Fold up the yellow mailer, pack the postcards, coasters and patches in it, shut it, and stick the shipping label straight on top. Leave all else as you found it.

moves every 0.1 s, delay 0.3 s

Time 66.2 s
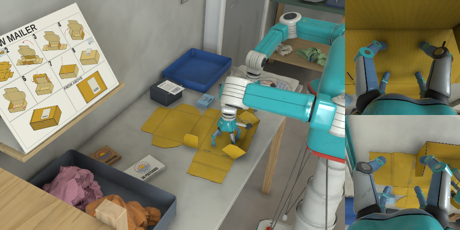C536 R588740606497600497413496450090t500449623i552500623m500551623r448500623e634672661 L558761566500600502538502407092t500552623i550500623m500446623r446500623e554664508

R464501521490474511500 Li507500501m500504500
R465502521490475510500
R466510516493482508500 Lm500504500r513500501
R467520509496489505500 Lm500504500
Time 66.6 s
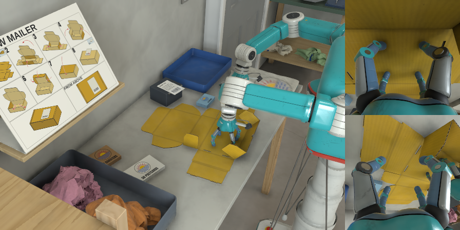C536 R572740614487597479440475424090t500449623i552500623m500551623r448500623e638673664 L558761566500600502538502407092t500552623i551500623m500446623r447500623e554664508

R471526505
R477527503500499501500
R487525501 Li506500501
R495521500
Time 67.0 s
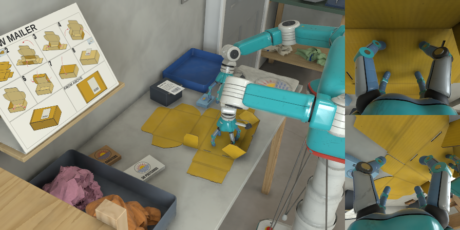C536 R557746619485593465462462415090t500449623i552500623m500551623r448500623e634680659 L558761566500600501538501407090t500552623i552500623m500448623r448500623e554664508

R499514500
R500509500
R500505500
Lm500502501
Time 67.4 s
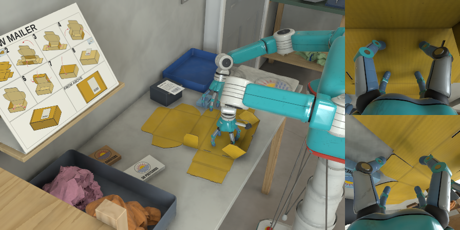C536 R552757619485593465462462415090t500449623i552500623m500551623r448500623e628687651 L558761565500600501538501407089t500552623i552500623m500449623r448500623e554664508

hold
Rt500499500
hold
R499501497t500498500
R497501494
R496501492
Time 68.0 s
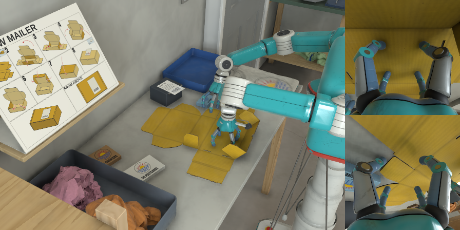C536 R552758619485593466462463415089t500449623i552500623m500551623r448500623e628688650 L558761565500600502538502407089t500552623i552500623m500449623r448500623e554664508

R497501493t500500501 Lr513500501
R498501496t500501501 Lm500501501r513500501
Lr513500500
Rt500503501 Lm500501500
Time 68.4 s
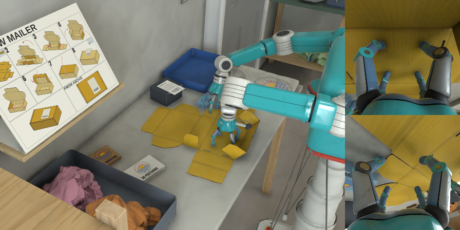C536 R551758617485593466462463415091t500447623i552500623m500551623r448500623e627688649 L558761565500600502538502407089t500552623i552500623m500449623r448500623e554664508

Rt500504501
Li506500500r511500500
R499502497t500505500 Lr510500500
R498502495 Lm500500501
Rt500505500 Lm500500501r509500501
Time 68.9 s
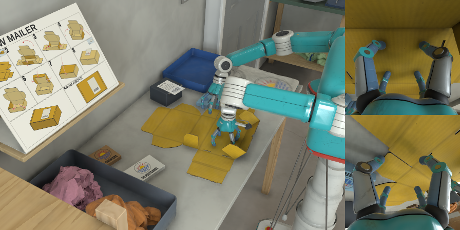C536 R551758617485593467462464415092t500446624i552500623m500551623r448500623e627688649 L558761565500600502538502407089t500552623i552500623m500449623r450500623e554664508

Rt500505500 Li505500501
hold
Lr508500501
Rt500504500
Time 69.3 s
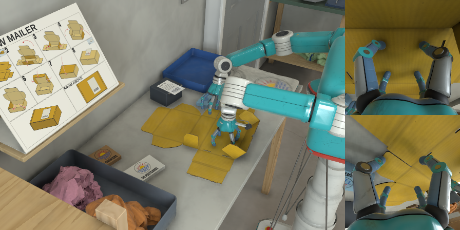C536 R551758616485593467462464415091t500448623i552500623m500551623r448500623e626688648 L558761566499600502538502407089t500552623i552500623m500449623r450500623e554664508

R498502496 Lm500499500r507500501
R498502494
Rt500505501
Lr506500502
Rt500508501 Lm500499501
hold
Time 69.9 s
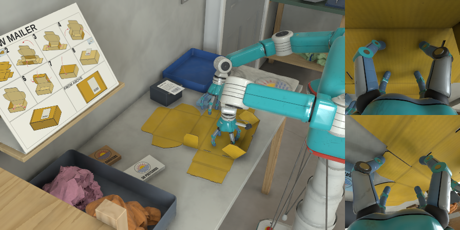C536 R550758615485593467462464415092t500446622i552500623m500551623r448500623e626688648 L558761566499600502538502407089t500552623i552500623m500449623r450500623e554664508

R499501496t500509501 Lr506500501
R498497496 Lr505500501
R497492495497499500500t500510501e498495500
R496485493 Lm500498501
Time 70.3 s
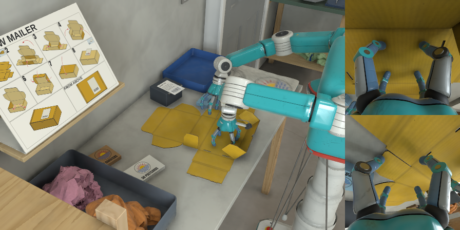C536 R550758615485593468462464415092t500446623i552500623m500551623r448500623e626688648 L558761566499600501538502407090t500552623i551500623m500449623r450500623e554664508

R495481491t500512500 Li506500502
R493478487t500514500 Lr504500501
R492477485t500515500 Lm500498500r504500500
R496480492t500517500
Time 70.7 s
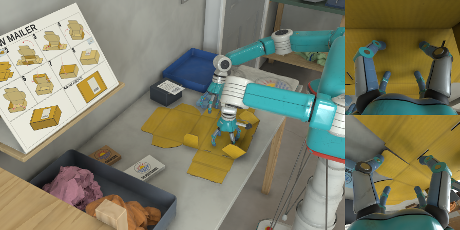C536 R550755615486593466462464415094t500444623i552500623m500551623r448500623e625686648 L558761566499600502538502407089t500552623i551500623m500449623r450500624e554664508

R501487504t500518500 Li507500501r504500500
R506502515t500514499
R509516521t500501500 Lr503500501
R508526517t500492500 Li507500500m500498500
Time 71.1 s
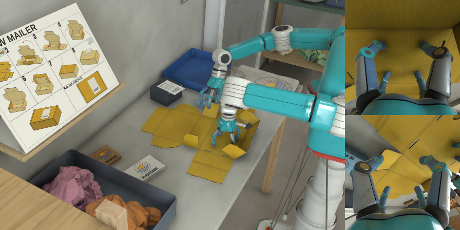C536 R549746612486593467462464415091t500447623i552500623m500551623r448500623e624681649 L558761566500600502538502407090t500552623i551500624m500449624r449500623e554664508

R504529509t500490500
R497520496t500492500 Li508500500
R492507486e491503489 Lm500498500
R491494481e490494492
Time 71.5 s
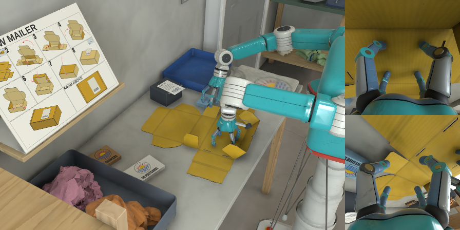C536 R552751618485593465463462415082t500456623i552500623m500551623r448500623e628685652 L558761566500600502538502407090t500552623i551500624m500448623r449500623e554664507

R490483480 Li508500500r502500501
R489478477
R488477476
R487483473
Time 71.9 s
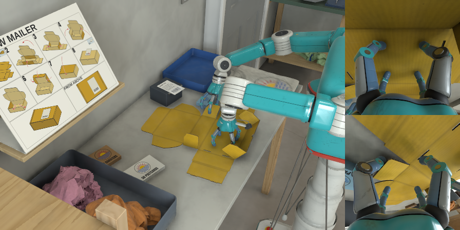C536 R550756614485593465463462415090t500448623i552500623m500551623r448500623e625687648 L558761566500600502538502407090t500552623i551500623m500448623r449500623e554664508

R486491471t500501500 Li509500500
R485501469t500502500 Lr501500502
R486509471
R489517477
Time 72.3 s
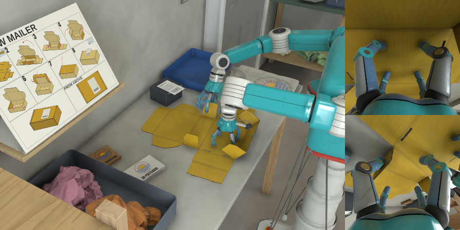C536 R545747603485593465463462415091t500447623i552500623m500551623r448500623e620683643 L558761566500600502538502407090t500552623i551500623m500448623r449500623e554664508

R492521484t500502500
R495520491t500502500 Li509500501m500498500
R497515496 Lr500500501
R499509499 Li510500501
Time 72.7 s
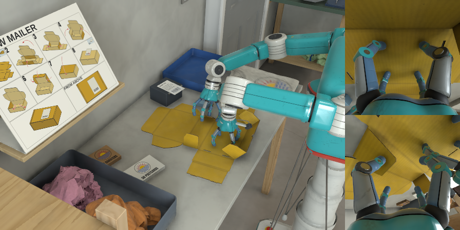C536 R539750590486593465463462415091t500447623i552500623m500551623r448500623e614685631 L558761566499600501538502407090t500552623i551500623m500448623r449500623e554664508

R500505500t500501501
R501494504e504494510 Lm500501500
R504481509
R507473518499500501500 Li512500500
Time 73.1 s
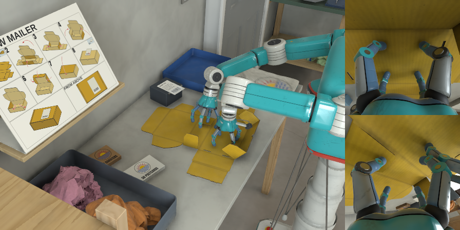C536 R538756588485593466462463415089t500449622i552500623m500551623r448500623e613688626 L558761566499600501538501407091t500552623i550500623m500447623r448500623e554664508

R510475524t500499500 Lm500502500
R512483528
R513491529t500499500 Lr500500501
R509496519t500499500 Li512500500
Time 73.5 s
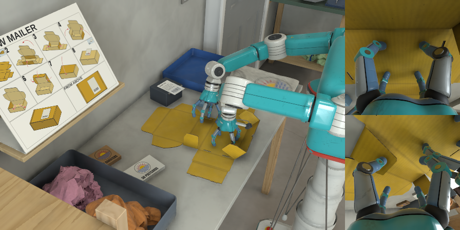C536 R540749592485593466463463415088t500450623i552500623m500551623r448500623e614683633 L558761566500600501538501407091t500552623i551500623m500447623r449500623e554664508

R503498507 Lm500502501
Li513500500
R499500500
hold
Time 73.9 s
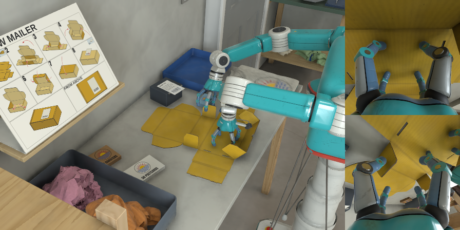C536 R545744602485593466463462415089t500449623i552500623m500551623r448500623e620681644 L558761566500600501538501407090t500552623i551500623m500448623r449500623e554664508

Lr499500501
hold
R499500503502506497500t500505500i495500500m500495500r505500500 Li514500500
R498501507506517491500
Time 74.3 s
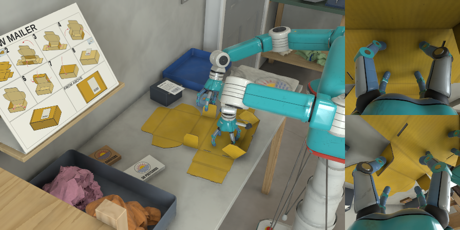C536 R545744603485593465463462415089t500449623i552500623m500551623r448500623e620681644 L558761566500600502538502407090t500552623i551500623m500448623r449500623e554664508

R497502509508524487500i495500500r505500500
R497503509509527487500i495500500m500495500r505500500e485488483 Li514500499m500503500
R498503509509527487500i495500500m500495500r505500500
R498502510509527486500t500502500i495500500m500495500r505500500 Li515500499r498500501
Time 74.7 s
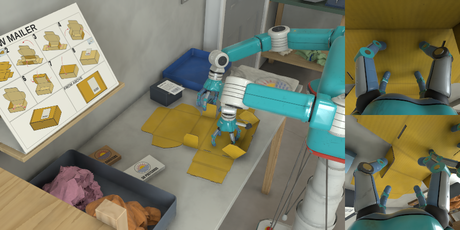C536 R544744605488596474446471421082t500453623i548500623m500548623r452500623e618680642 L558761566500600502538502407090t500552623i551500623m500448623r449500623e554664508

R498505509509525487500t500504500i495500500m500495500r505500500
R498507508508521489500t500504500i495500500m500495500r505500500
R499511506505514493500t500505500i495500500m500495500r505500500
R499514502502506497500t500505500i495500500m500495500r505500500
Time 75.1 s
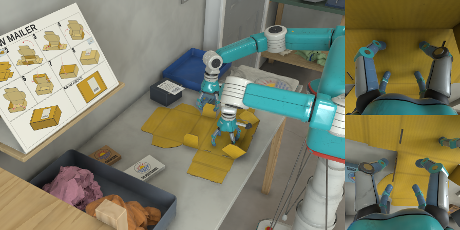C536 R544746609500600490415495448075t500454623i543500623m500543623r457500623e612676633 L558761566500600501538502407090t500552623i551500623m500448623r449500623e554664508

R500512501t500505500i495500500m500495500r505500500 Li515500499
R499506501t500505500i495500500m500495500r505500500
Rt500506500i495500500m500495500r505500500 Lr497500501
Rt500506500i495500500m500495500r505500500
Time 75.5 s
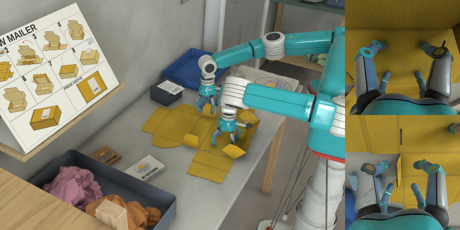C536 R544751611508600496407506463064t500460623i537500623m500537623r463500623e608679622 L558761566500600501538501407090t500552623i551500623m500448623r449500623e554664508

Rt500506500i495500500m500495500r505500500
Rt500506500i495500500m500495500r505500500
Rt500506500i495500500m500495500r505500500
Rt500506500i495500500m500495500r505500500
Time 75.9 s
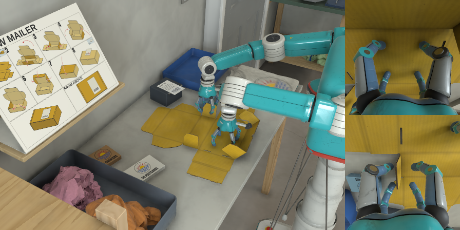C536 R543752611508600496407506463051t500467623i532500623m500532623r468500623e608680621 L558761566500600501538502408090t500552623i552500623m500448623r449500623e554664508

Rt500506500i495500500m500495500r505500500
Rt500506500i495500500m500494500r505500500 Lm500503501
Rt500506500i495500500m500494500r505500500
Rt500506500i495500500m500494500r505500500 Lr496500501
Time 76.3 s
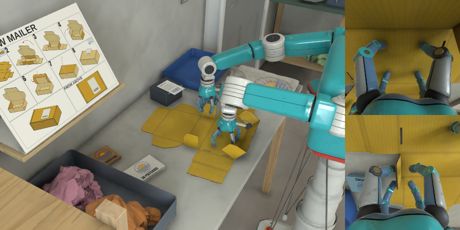C536 R543752611508600496407506463038t500475623i526500623m500526623r474500623e608680621 L558761566500600501538502408090t500552623i552500623m500448623r449500623e554664508

Rt500506500i495500500m500494500r505500500
Rt500506500i495500500m500494500r505500500
Rt500506500i495500500m500494500r506500500 Li511500499
Rt500506500i495500500m500494500r506500500 Li509500499
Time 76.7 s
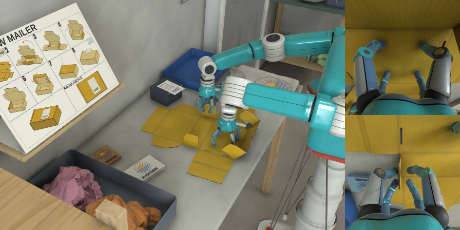C536 R543752611508600496407506463025t500482624i521500623m500520624r479500623e608680621 L558761566499600502538502408090t500552623i554500623m500448623r449500623e554664508

Rt500506500i495500500m500494500r506500500 Li508500499
Rt500506499i494500499m500494499r506500499
Rt500507499i494500499m500493499r506500499 Li506500500
Rt500501499i495500500m500498499r506500500 Lt500497500i497500501m500505500r503500500
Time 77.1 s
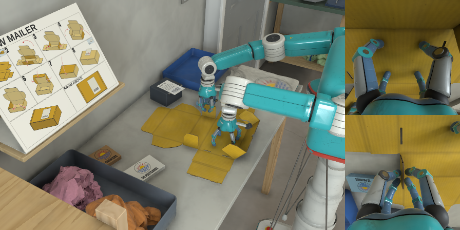C536 R543752611508600496407506463013t500488624i516500623m500514624r485500624e608680621 L558761566499600502539502408090t500552623i556500623m500449623r448500623e554664508

Ri501500500r505500500 Lt500493500i488500501m500510500r510500500
R500500500t500504498i498500499m500495498r502500499 Lt500490500i483500501m500515500r515500500
Rt500509497i493500496m500490496r506500496 Lt500491500m500514500r514500500
Rt500509496i490500495m500488494r508500494 Lt500493500i485500501m500512500r512500500
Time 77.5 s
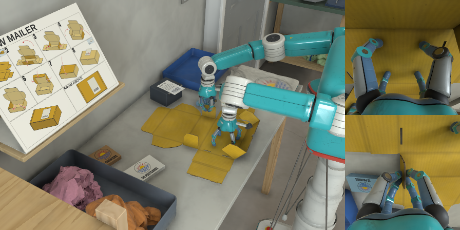C536 R543752611508600496407506463006t500491624i511500624m500511624r491500624e608680621 L558761566499600502539502408090t500552623i558500623m500449623r448500623e554664508

R501498500501500501500 Lt500498500i490500501m500505500r506500500
R504495498502500503500i492500496 Lt500501500i492500501m500501501r503500501
R508493496502500505500r507500496 Li494500501m500500501r501500501
R511492494502500506500m500490495 Lt500502500m500499501r500500501
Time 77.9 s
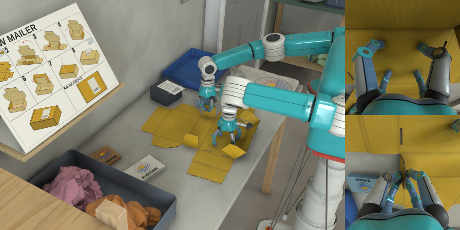C536 R544752611508600496407506463003t500493624i510500623m500510624r492500623e608680621 L559761566499600502538502408080t500547623i554500623m500453623r452500623e554664508

R513492493502500507500 Lt500503500m500498501
R515493492503500507500e511487524 Li495500501r499500501
R518495491503500507500 Lt500503500m500497501
R519496489503500508500 Lr498500501
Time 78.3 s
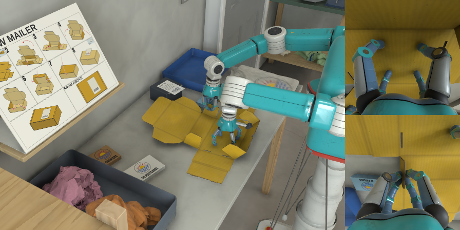C536 R547750610499600500407499463003t500493624i510500623m500509624r492500622e612677632 L559761566500600502538502408080t500547623i554500623m500453623r452500622e554664508

R519499489504500508500 Lt500502500i496500501
R519502490504500508500 Lm500496501
R518504490503500507500
R518507490503499507500
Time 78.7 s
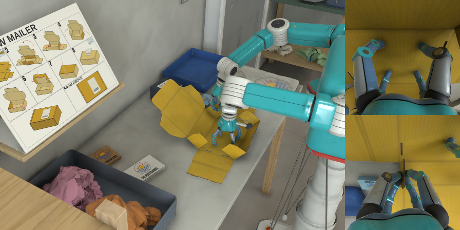C536 R554748607486599506408489463003t500493624i510500623m500509624r492500622e617672642 L559761566499600502538502407082t500549623i554500623m500453623r452500622e554664508

R517509490503499507500
R515510491502500506500
R512510493502500505500
R509509495502500504500e500504499
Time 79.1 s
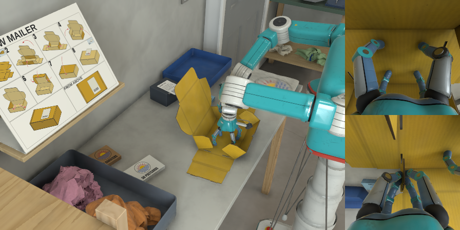C536 R561751604474596511410480462002t500493624i510500623m500509623r491500622e620672647 L559761566499600502538502407083t500550623i554500623m500453623r452500622e554664508

R506507496501500502500
hold
R502502498500499500500
hold
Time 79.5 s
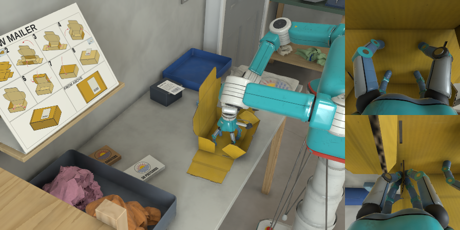C536 R565754602466593515412473462002t500493624i510500623m500508623r491500622e621674648 L559761566499600502538502407083t500550623i554500623m500453623r452500622e554664508

hold
Rt500509496i489499494m500489495r510499495
R501503498t500516490i479499486m500479486r520499487
R501506498t500523484i470500476m500470476r529500477
R501508498t500524481i469500473m500469473r531500474
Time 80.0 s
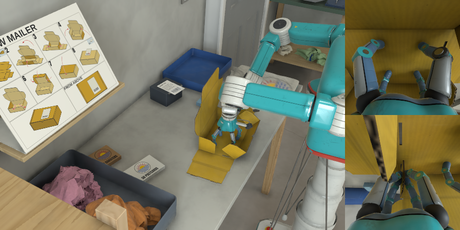C536 R566755602464592515412472461002t500493624i510500623m500508623r491500622e621674648 L559761566499600502538502407083t500550623i554500623m500453623r452500622e554664508

R500508499t500523482m500469474
R500509499 L502513496
R500510499m500470475r531499475
R500511499t500523482i470500475m500469473 L502514496
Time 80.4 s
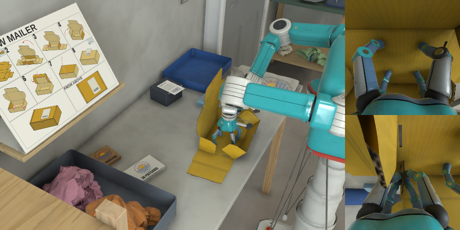C536 R566755602464592515412472461000t500494623i509500622m500507623r492500622e621675647 L559761566499600502538502407083t500550623i554500623m500453623r452500622e554664508

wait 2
R500512499 L499493491497500499500t500495500i492500500m500504500r506500500
L496473485t500486499i479500499m500517498r519500498
L492456486t500476496i467500494m500534492r533500492
R500511499 L492453483499500499500t500472492i462500488m500537487r537500487e493464479
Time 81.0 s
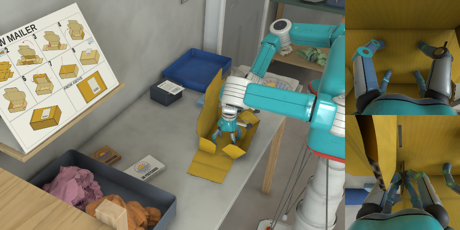C536 R566756602464592515412472462000t500495623i509500622m500507622r492500622e621675648 L559761566499600502538502407083t500550623i554500623m500453623r451500623e554664508

L491467482500500498500t500508501i509500501m500488502r487500502
L493486489m500475506
Li525500506r473500507
hold
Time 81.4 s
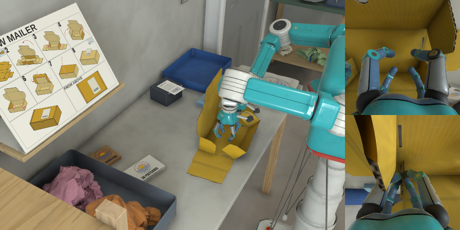C536 R566756602464592515412472462000t500495623i509500622m500507622r492500622e621675648 L557746559500600500538500407033t500527619i523500618m500480617r480500617e551652500

hold
hold
L493489489503500499500
L486481477506500498500
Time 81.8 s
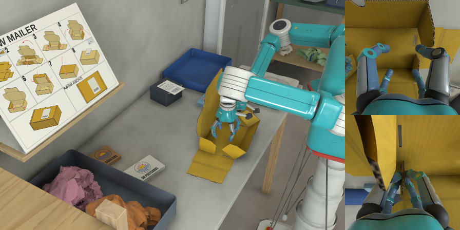C536 R566756602464592515412472462000t500495623i509500622m500507622r492500622e621675648 L556742556501600500538500407073t500544623i543500623m500457623r457500623e550649496

L481486465506500498500
L479495458
L479500456502500499500e498494457
L479503455502500498500
